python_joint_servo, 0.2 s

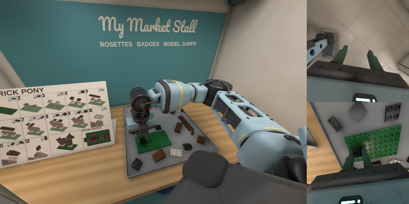R joints 123 56 -90 119 -88 91 -89, 452 -251 901, 1 0 -100, -46 -89 0, 25. L joints 22 15 -69 25 -133 21 -156, -33 294 260, -32 0 -95, 1 100 0, 60. Torso joints 362. Base. Head -45 31. Camera 194 -64 1286, 61 -61 -52, -71 -71 0
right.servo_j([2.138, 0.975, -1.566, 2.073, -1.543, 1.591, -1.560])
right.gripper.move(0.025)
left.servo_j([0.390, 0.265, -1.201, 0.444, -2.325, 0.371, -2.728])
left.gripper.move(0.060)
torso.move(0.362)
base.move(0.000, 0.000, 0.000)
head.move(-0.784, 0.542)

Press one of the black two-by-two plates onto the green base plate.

right.servo_j([2.132, 0.975, -1.568, 2.073, -1.549, 1.586, -1.560])
right.gripper.move(0.000)
